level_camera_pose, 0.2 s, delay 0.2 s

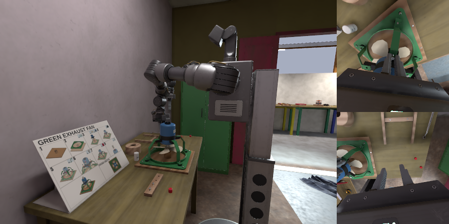R 12 157 1327, 0 100 0, 8 0 100, 36. L -41 291 1078, 8 99 -13, 87 0 50, 10. Base. Camera 459, 0 14 99, 100 0 0
R503539582500600500508500600036 L490573520508599487587500550010 B500500500

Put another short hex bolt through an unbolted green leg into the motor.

L490575519508599487587500549007
